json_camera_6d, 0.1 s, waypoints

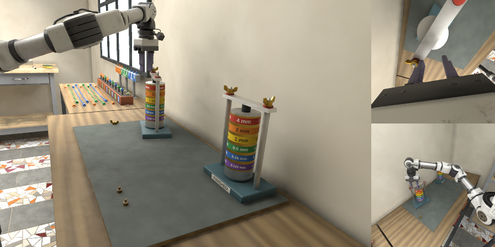R -166 -233 1109, -5 95 31, -48 25 -84, 44. Base. Camera 1264, 5 -95 -30
{"arm": {"position": [-0.166, -0.233, 1.109], "rotation": [0.878, 0.186, -0.441, -0.477, 0.253, -0.842], "gripper": 0.044}, "base": [0.000, 0.000, 0.000]}

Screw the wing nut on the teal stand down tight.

{"arm": {"position": [-0.173, -0.239, 1.129], "rotation": [0.885, 0.186, -0.426, -0.462, 0.254, -0.850], "gripper": 0.044}, "base": [0.000, 0.000, 0.001]}
